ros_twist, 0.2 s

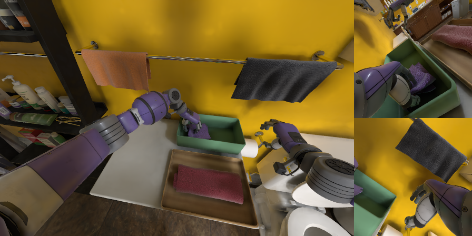R 510 -287 157, 55 0 -84, 84 1 55, 44, tips 15 17 124, 24 76 125, 6 77 125, -10 40 66. L 585 6 40, 0 0 -100, 0 100 0, 30, tips 14 -24 124, 24 -69 125, 6 -69 125, -10 -41 66. Base. Head 9 45. Camera 174 13 533, 70 11 -70, 16 -99 0

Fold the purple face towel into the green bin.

right_twist: {linear: {x: 0.000, y: 0.000, z: 0.000}, angular: {x: 0.00, y: 0.00, z: 0.00}}
right_gripper: {position: 0.044}
right_thumb: {thumb_x: 0.000, thumb_y: 0.000, thumb_z: 0.000}
right_index: {index_x: 0.000, index_y: 0.000, index_z: 0.000}
right_middle: {middle_x: 0.000, middle_y: 0.000, middle_z: 0.000}
right_ring: {ring_x: 0.000, ring_y: 0.000, ring_z: 0.000}
left_twist: {linear: {x: 0.001, y: 0.012, z: 0.003}, angular: {x: 0.22, y: 0.00, z: 0.00}}
left_gripper: {position: 0.028}
left_thumb: {thumb_x: 0.000, thumb_y: 0.000, thumb_z: 0.000}
left_index: {index_x: 0.000, index_y: 0.000, index_z: 0.000}
left_middle: {middle_x: 0.000, middle_y: 0.000, middle_z: 0.000}
left_ring: {ring_x: 0.000, ring_y: 0.000, ring_z: 0.000}
cmd_vel: {linear: {x: 0.000, y: 0.000}, angular: {z: 0.00}}
head: {pan: 0.00, tilt: 0.00}
